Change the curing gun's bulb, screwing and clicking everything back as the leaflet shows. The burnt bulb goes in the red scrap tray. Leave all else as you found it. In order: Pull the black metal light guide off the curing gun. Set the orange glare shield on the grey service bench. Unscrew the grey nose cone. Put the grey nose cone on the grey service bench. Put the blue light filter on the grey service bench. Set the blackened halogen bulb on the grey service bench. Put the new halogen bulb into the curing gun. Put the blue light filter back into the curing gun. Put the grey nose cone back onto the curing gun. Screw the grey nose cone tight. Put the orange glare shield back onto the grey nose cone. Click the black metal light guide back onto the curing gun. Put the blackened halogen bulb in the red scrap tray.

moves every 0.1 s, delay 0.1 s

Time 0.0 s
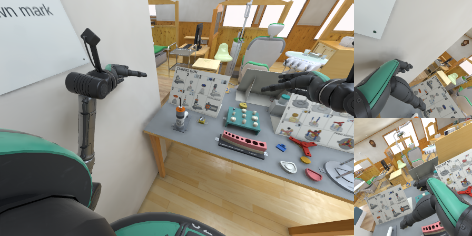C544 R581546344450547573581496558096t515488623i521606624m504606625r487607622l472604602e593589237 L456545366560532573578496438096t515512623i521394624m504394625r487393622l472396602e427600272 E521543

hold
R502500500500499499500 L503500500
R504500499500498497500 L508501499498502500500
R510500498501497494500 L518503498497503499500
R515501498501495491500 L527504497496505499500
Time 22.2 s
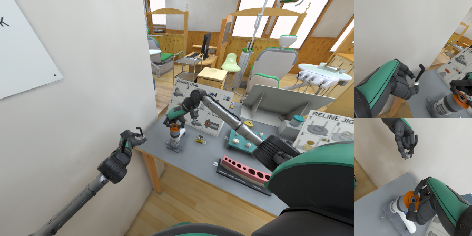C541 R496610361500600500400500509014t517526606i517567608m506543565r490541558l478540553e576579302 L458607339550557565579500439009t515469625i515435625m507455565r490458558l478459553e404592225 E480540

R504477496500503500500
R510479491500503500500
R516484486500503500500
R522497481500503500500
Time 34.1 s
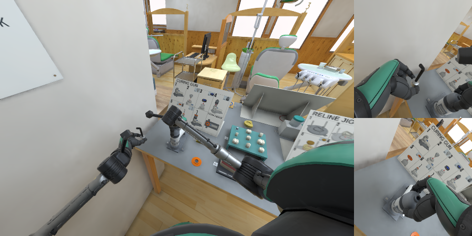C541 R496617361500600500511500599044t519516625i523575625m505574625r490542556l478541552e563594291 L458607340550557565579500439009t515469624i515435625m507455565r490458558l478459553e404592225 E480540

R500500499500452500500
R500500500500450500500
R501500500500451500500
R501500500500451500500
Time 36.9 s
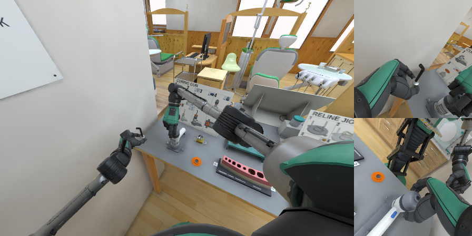C541 R496617360500600500479500402059t515510624i524584625m506583625r490540564l478539558e542562317 L457607339550557565579500439009t515469624i515435625m507455565r490458558l478459553e404592225 E480540

R500500500500522500500r500500502l501500502
R500500500500541500500l501500501
R501500500500551501500l501500501
R502500500501554501500e553526481
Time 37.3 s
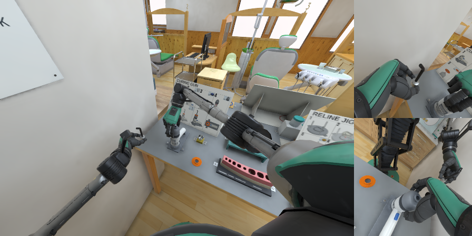C541 R495617360501600501437501423059t515510624i524584625m506583625r490540565l479539559e555569314 L457607339550557565579500439009t515469624i515435625m507455565r490458558l478459553e404592225 E480540

R501499499500554501500
R500499499500554501500
R499499499500554502500
R499500499501554502500
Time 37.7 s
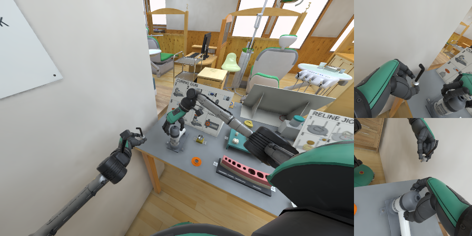C541 R496617361501600500401501488059t515510624i524584625m506583625r490540566l479539560e573577304 L457607339550557565579500439009t515469624i515435625m507455565r490458558l478459553e404592225 E480540

R500500499501554501500
R500499499501554501500
R500499499501554501500
R499499499501554501500
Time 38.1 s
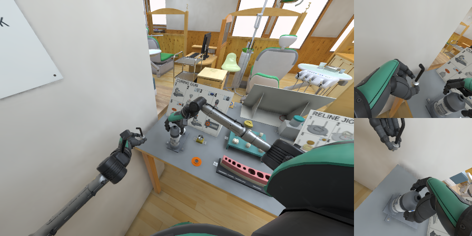C541 R496617361501600500420500560059t515510624i524584625m506583625r490540566l479539560e582581296 L457607339550557565579500439009t515469624i515435625m507455565r490458558l478459553e404592225 E480540

R499499500501554501500
R499499501501554501500
R500500500501554500500
R500500500500554500500t500503500i500497500m500497500
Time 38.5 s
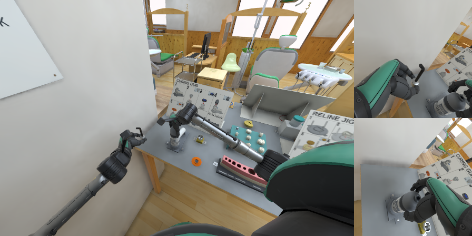C541 R496617361499600500484500599059t515510624i524584625m506583625r490540566l479539560e572589293 L457607339550557565579500439009t515469624i515435625m507455565r490458558l478459553e404592225 E480540

R500500500500554500500t500505500i500495500m500495500
R499500499500551499500i500495500
R499500498500533499500t501500500i500495500m500495500
R499499499500514499500t500499500i500495500m500495500
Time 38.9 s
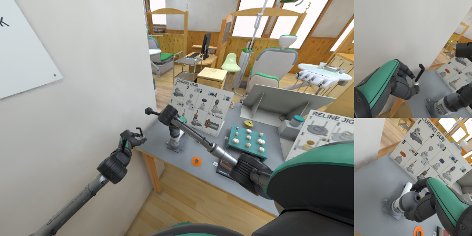C541 R496617360499600500547500588050t515514624i524578625m506578625r490540566l479539560e554593293 L457607339550557565579500439009t515469624i515435625m507455565r490458558l478459553e404592225 E480540

Ri500495500m500495500
R501500499500500499500t500506500i500498500m500498500
R500500499500496499500t501520498i499492499m500492498r500500498l500500498 Lt500494499
R499500499500478499500t502530494i498487498m500488496r500500497
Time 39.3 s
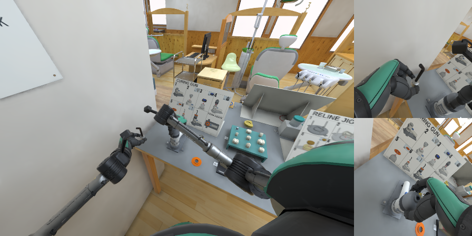C541 R496617360500600500548500588046t515515625i524576625m506576625r490540565l479539559e553593293 L457607339550557565579500439009t515470624i515435625m507455565r490458558l478459553e404592225 E480540

R499500500500459499500t501525495i498488498l501500497
R500500500500448500500i499486497m500487496r500500497
R500500500500446500500t502521496r500500497l501500498e549486500
R499500500500446500500t502520496i499487498m500488497l500500498
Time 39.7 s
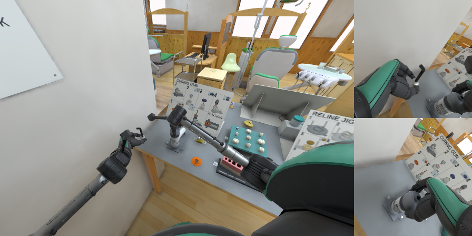C541 R496617361500600500494500600044t515516625i524576625m506575625r490540562l479540557e566592292 L457607339550557565579500439009t515470625i515435625m507455565r490458558l478459553e404592225 E480540

R499500499499446500500t501520496i499488498m500489497r500500497l500500498
R499500499499446500500t501520496i499489498l500500498
R500501499499446500500t501519496m500490497r500501497l500501498
R500501499499446500500t501519497l500501498
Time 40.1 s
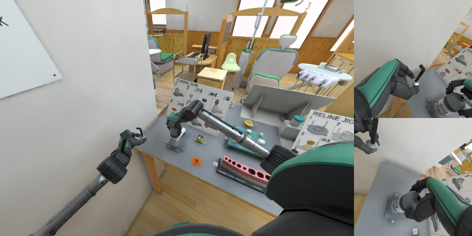C541 R496617361501600501420501561045t515515624i524575625m506575625r490540559l479540554e582581296 L457607339550557565579500439009t515470625i515435625m507455565r490458558l478459553e404592225 E480540

R500501499499447500500r500501498l500501498
R500501500499446500500i498490499m500491498r500501498l500501498
R500501500499446500500
R500501500499446500500r499501499l500501499
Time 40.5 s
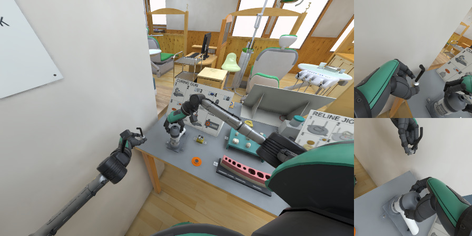C541 R496616361500600501401500489045t515515624i524575625m506574625r490542556l478541551e575576305 L457607339550557565579500439009t515470625i515435625m507455565r490458558l478459553e404592225 E480540

R500501500499446499500
R500501500499446499500
R500501500499446499500
R500501500500446498500
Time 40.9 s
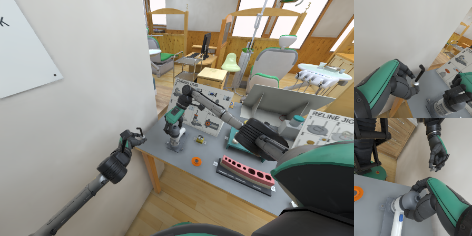C541 R495616360499600501436499423045t516515625i524575626m506574625r490542556l478542551e557569314 L457607339550557565579500439009t515470625i515435625m507455565r490458558l478459553e404592225 E480540

R500501500500449498500t499514498i499492499m500494499r500501500
R500500500500467498500t499505500i500497500m500498500
R500501500500486498500t500499500i500501500m500501500r500499500
R500501501500497498500t500499500i500501500m500501500r500499500
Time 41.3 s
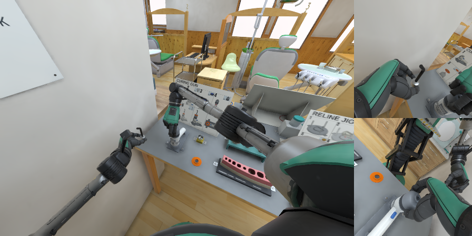C541 R496616360499600500479500402047t517514625i524576626m505575625r490542556l478542551e544562318 L457607339550557565579500439009t515470625i515435625m507455565r490458558l478459553e404592225 E480540

R500501501500503498500t499498500i500502500m500502500
R500501500500522499500t499498500i500502500m500502500
R500501500500541500500t499495500i500506500m500507500r500500501l500499501
R502500500500552500500t500497500r500498503
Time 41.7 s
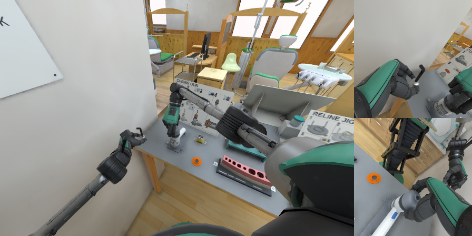C541 R495617360501600500453500412052t516512625i524580626m506579625r490542556l478542551e550566316 L458607339550557565579500439009t515470625i515435625m507455565r490458558l478459553e404592225 E480540

R502499500501554500500t499498500r500499506l501498505
R501498499501554500500m501502500l501499503e552521478
R500498499501554501500r500500503l501499506
R500499499500554501500r500500502
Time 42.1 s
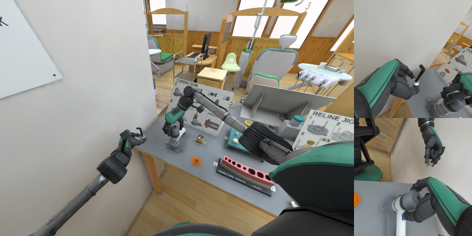C541 R496617361502600501409502460059t515510625i524584626m506583625r490540562l478540555e565573310 L457607339550557565579500439009t515470625i515435625m507455565r490458558l478459553e404592225 E480540

R500500499500554501500t500501500r500500502l500499504
R500500499501554501500r500500502l500500502
R499499499501555501500r500500502 Lt501493498
R499499499501554501500r500500502
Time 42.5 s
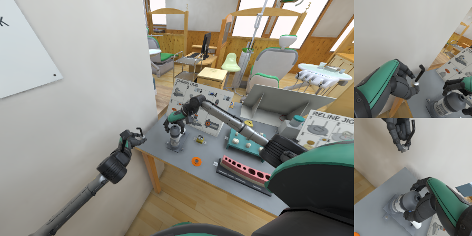C541 R496617361502600499410502543059t515510625i524584626m507584625r490540564l478539559e582578299 L457607339550557565579500439009t515470625i515435625m507455565r490458558l478459553e404592225 E480540

R499499500502554501500r500500502
R499499500502554501500e483521489
R500499500501555500500
R500499500501555500500
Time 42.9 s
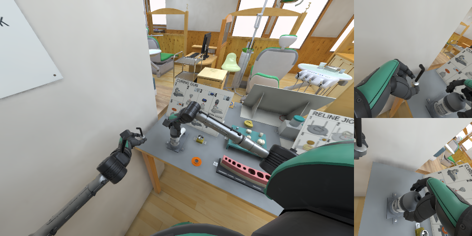C541 R496617361500600499464501593059t515510625i524584626m507584625r490540566l478539559e577586295 L457607339550557565579500439009t515470624i515435625m507455565r490458558l478459553e404592225 E480540

R500499501501555500500t500502500i500498500m500497500
R500500500501555499500t500504500i500496500m500495500
R500500500501551499500t500504500m500495500
R499499499501533499500t500504500i500496500m500495500
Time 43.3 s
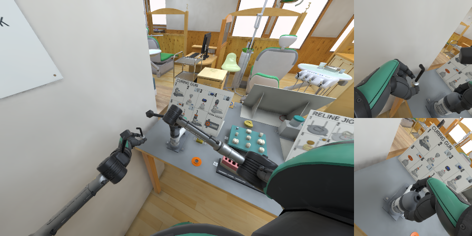C541 R496617361500600500538500593052t515513625i524581626m507579625r490540566l478539559e558592294 L457607339550557565579500439009t515470624i515435625m507455565r490458558l478459553e404592225 E480540

R500499499500514499500t500504500i500495500m500495500
Rt500504500i500494500m500495500
Rt500499500i500494500m500499500
Rt500503499i499498499m500498499
